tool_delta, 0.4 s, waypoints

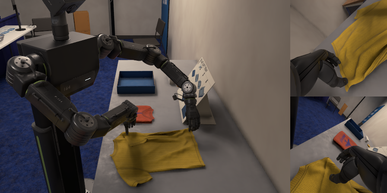R -88 751 1071, 0 100 0, -3 0 100, 44, tips 13 11 104, 18 68 105, 3 68 105, -11 68 102, -23 70 92. L 235 752 1102, 0 100 0, -13 0 99, 44, tips 13 -11 104, 18 -67 106, 4 -68 105, -10 -68 102, -24 -70 92. Base. Camera 808, 0 46 89, 100 -1 0

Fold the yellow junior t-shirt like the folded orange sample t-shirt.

R490402459500499500499t500500500m501500500r500500500l499500500 L504428459500499500501t500500500i500500500m499500500r500500500l500500500 B500500500
